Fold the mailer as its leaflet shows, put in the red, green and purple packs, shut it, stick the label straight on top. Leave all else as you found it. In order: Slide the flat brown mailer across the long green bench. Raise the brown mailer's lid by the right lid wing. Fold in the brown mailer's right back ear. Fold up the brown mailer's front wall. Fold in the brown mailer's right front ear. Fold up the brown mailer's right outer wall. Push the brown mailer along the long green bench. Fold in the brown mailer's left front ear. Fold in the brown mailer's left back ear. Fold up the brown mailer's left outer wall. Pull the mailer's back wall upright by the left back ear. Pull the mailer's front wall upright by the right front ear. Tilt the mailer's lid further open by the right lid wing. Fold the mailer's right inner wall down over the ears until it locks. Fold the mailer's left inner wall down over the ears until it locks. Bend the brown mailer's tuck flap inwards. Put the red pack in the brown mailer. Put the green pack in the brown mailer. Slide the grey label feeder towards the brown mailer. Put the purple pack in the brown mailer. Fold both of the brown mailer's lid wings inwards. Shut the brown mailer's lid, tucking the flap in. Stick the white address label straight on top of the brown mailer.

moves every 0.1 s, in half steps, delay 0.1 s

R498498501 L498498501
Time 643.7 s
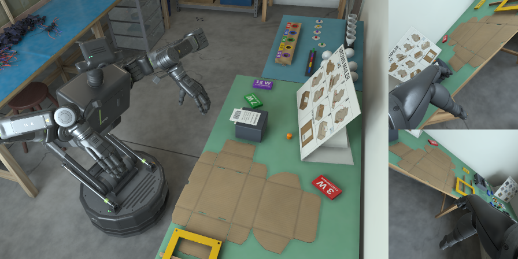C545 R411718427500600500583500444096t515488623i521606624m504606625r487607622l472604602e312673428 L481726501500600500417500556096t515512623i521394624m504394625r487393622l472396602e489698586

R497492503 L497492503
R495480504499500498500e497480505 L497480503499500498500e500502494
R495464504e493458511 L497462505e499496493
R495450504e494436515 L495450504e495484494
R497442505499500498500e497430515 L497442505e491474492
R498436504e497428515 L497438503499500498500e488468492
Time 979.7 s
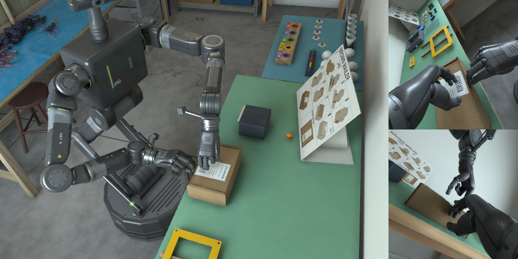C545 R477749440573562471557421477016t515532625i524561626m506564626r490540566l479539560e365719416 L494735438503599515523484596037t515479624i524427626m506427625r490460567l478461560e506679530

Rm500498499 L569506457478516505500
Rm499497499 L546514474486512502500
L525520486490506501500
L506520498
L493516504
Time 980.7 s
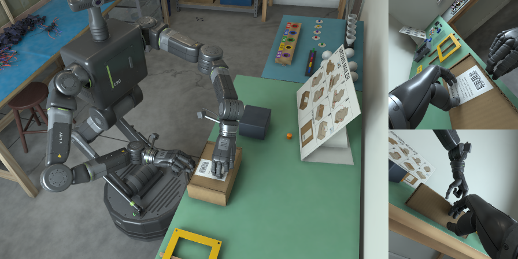C545 R477749441573562471557421477014t515532625i524561626m506561625r490540566l479539560e365719416 L504738429501600500534500594035t511478624i524428625m506428625r490460567l478461560e503687528

L444512527t505500500m500498501
L447512527t506501501
L445512528
L451512526t505501501e510498515
L458512522
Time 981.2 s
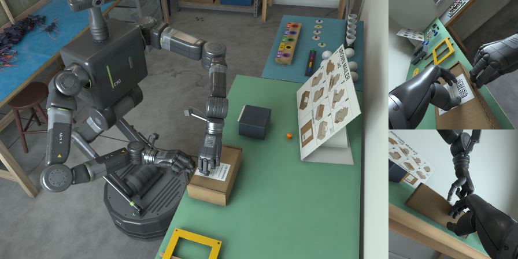C545 R477749440573562471557421477014t515532625i524561626m506561625r490540566l479539560e365719416 L492738434501600500534500594035t515478624i524428625m506428625r490460567l478461560e507687533

L472512516m501498501
Lt504502500
hold
hold
hold
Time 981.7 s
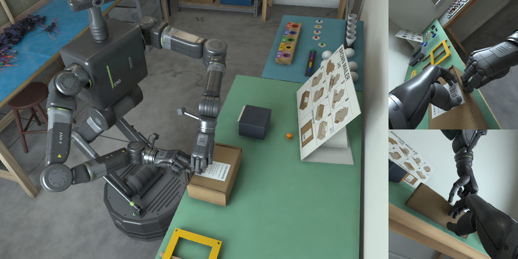C545 R477749440573562471557421477014t515532625i524561626m506561625r490540566l479539560e365719416 L487739436501600500534500594036t516479624i524428625m506428625r490460567l478461560e508686535

R488496502t500497500i500504500m500504500 L496502508t503507500i500495500m500492501
R474490501t500491500i500510500m500510500 L498490510t502513500i500489500m500485501
R454480492t500486500i500514500m500515500e461472488 L504470515t501516500i500489500m500481501
R442466481t500488500i500512500e446456483 L512450521t497508500m500484500
R436452465e432438479 L522438539t497501500m500498499
R439442450e425426482 L526436559t497498500m500505499
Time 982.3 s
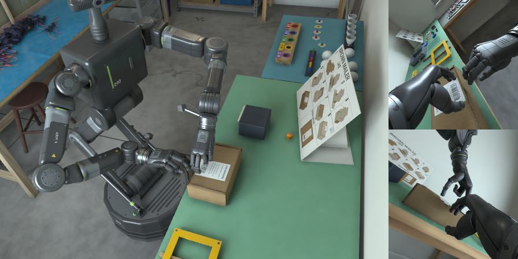C545 R470746439573562471557421477040t515520625i524574626m506575625r490540566l479539560e358715414 L488734438500600500534500594065t518493624i524417625m506410626r490460567l478461560e509684537

R444436440e423416487 L529440578
R447434437e423412492 L527446590m500504500
R452442446 L522452597
R461450454 L519454599
R474466469 L516456599e518478592
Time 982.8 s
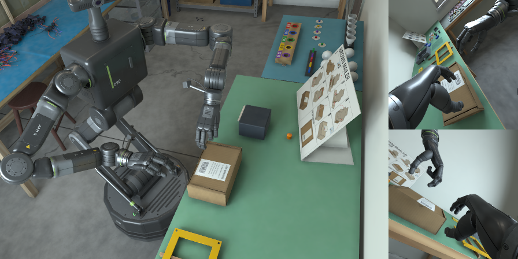C545 R456733425573562471557421477045t514517625i524577626m506577625r490540566l479539560e341696411 L494721455501600500534500594061t515491624i524416625m506415625r490460567l478461560e516677554

R486478483 L516458596e511478587
L514464585
L511468569
R498500501 L506484542503502500500
L503492519
